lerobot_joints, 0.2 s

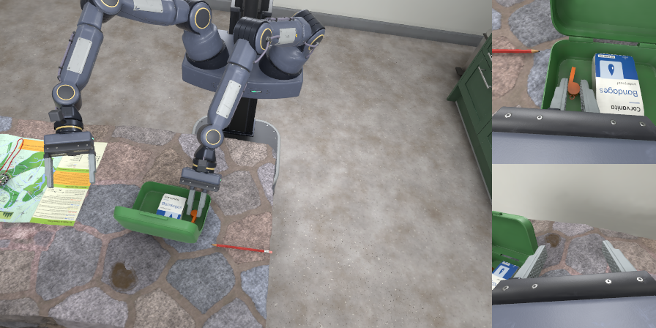R joints 37 53 30 60 28 19 99, 767 -382 176, 87 27 -41, 29 -96 0, 88. L joints -39 81 -31 60 137 -11 68, 723 -81 27, 74 -8 -67, -11 -99 0, 19. Torso joints 469. Camera 1293 26 1010, -62 2 -79, -9 99 10
{"right_j1.pos": 37.1, "right_j2.pos": 53.2, "right_j3.pos": 30.3, "right_j4.pos": 60.0, "right_j5.pos": 27.8, "right_j6.pos": 19.0, "right_j7.pos": 98.6, "right_grip.pos": 80, "left_j1.pos": -39.2, "left_j2.pos": 80.7, "left_j3.pos": -30.8, "left_j4.pos": 59.9, "left_j5.pos": 136.9, "left_j6.pos": -11.3, "left_j7.pos": 68.3, "left_grip.pos": 17, "t1.pos": 469.2}

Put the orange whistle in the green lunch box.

{"right_j1.pos": 37.1, "right_j2.pos": 53.2, "right_j3.pos": 30.2, "right_j4.pos": 59.9, "right_j5.pos": 27.8, "right_j6.pos": 19.0, "right_j7.pos": 98.6, "right_grip.pos": 80, "left_j1.pos": -39.5, "left_j2.pos": 80.9, "left_j3.pos": -31.1, "left_j4.pos": 59.8, "left_j5.pos": 137.1, "left_j6.pos": -11.7, "left_j7.pos": 68.8, "left_grip.pos": 31, "t1.pos": 469.1}
